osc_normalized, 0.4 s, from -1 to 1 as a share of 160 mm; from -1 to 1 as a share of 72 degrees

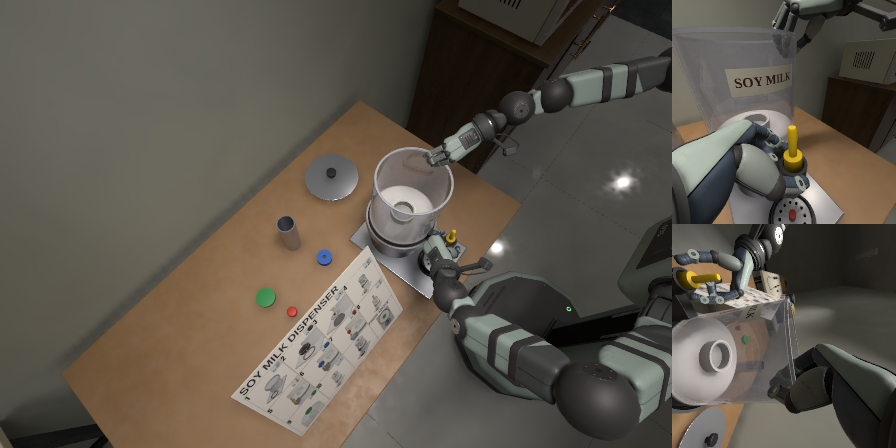R 612 149 323, 51 25 -82, 2 96 30, 0, tips 13 31 104, 17 40 104, 4 43 105, -11 48 102. L 470 235 204, -12 -73 -67, -98 18 -1, 25, tips 13 -13 104, 13 -65 106, 5 -36 62, -8 -34 55. Base. Camera 458 649 1030, 29 -29 -91, -75 -66 -3

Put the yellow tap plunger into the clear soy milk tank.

[0.000, 0.000, 0.000, 0.000, 0.000, 0.000, 1.00, 0.000, 0.000, 0.000, 0.000, 0.000, 0.000, 0.000, 0.008, 0.008, 0.000, 0.000, 0.000, 0.008, 0.051, 0.082, 0.000, 0.000, 0.000, 0.39, 0.000, 0.000, 0.000, 0.000, 0.000, 0.000, 0.000, 0.000, 0.000, 0.000, 0.000, 0.000, 0.000, 0.000, 0.000]
